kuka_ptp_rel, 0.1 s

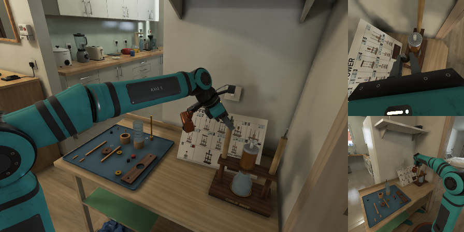R joints 49 -4 94 -30 60 -130, 427 -565 328, 0 -66 -75, -100 0 0, 20. Base. Camera -217 -338 676, 90 -1 -44, 1 -100 4

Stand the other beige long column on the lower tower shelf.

PTP_REL {A1 -0.01, A2 -0.02, A3 0.13, A4 -0.04, A5 -0.09, A6 0.07}
GRIP(11.6)
